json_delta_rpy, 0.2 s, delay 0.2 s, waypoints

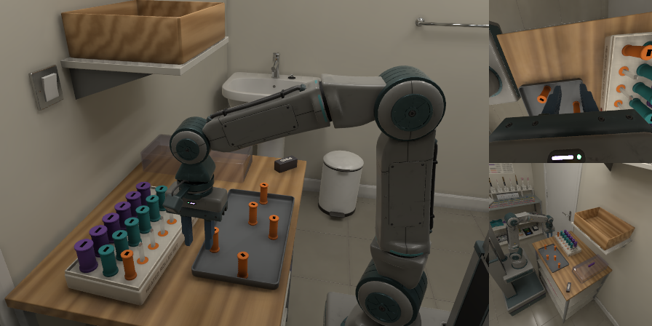R 450 21 950, 0 0 -100, 100 -4 0, 33. Base. Camera 234 599 1450, 18 -87 -46, -98 -21 1

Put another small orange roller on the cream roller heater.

{"arm": {"position": {"x": -79.5, "y": -45.1, "z": -35.8}, "rotation": {"roll": 0.0, "pitch": 0.4, "yaw": 0.8}, "grip": 0.31}}
